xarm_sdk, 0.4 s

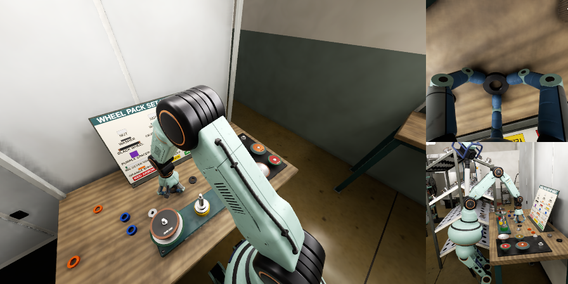R 452 113 849, 1 0 -100, 84 55 1, 40, tips 0 -30 132, 23 13 132, -23 13 132. Base. Head -36 44. Camera 38 161 1536, 58 -43 -69, -59 -80 0
arm.set_servo_cartesian([451.9, 112.9, 849.4, 179.6, 0.0, 123.3])
arm.set_gripper_position(237)
arm.move_thumb(0.0, -30.1, 132.4)
arm.move_index(23.3, 12.9, 132.2)
arm.move_middle(-23.4, 13.0, 132.2)
base.move(0.0, 0.0, 0.0)
head.move(-36.5, 43.8)

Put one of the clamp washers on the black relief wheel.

arm.set_servo_cartesian([443.1, 117.0, 888.7, 179.5, 0.0, 123.3])
arm.set_gripper_position(148)
arm.move_thumb(0.0, -27.0, 131.6)
arm.move_index(16.7, 9.4, 129.4)
arm.move_middle(-17.0, 9.5, 129.4)
base.move(0.1, 0.0, 0.0)
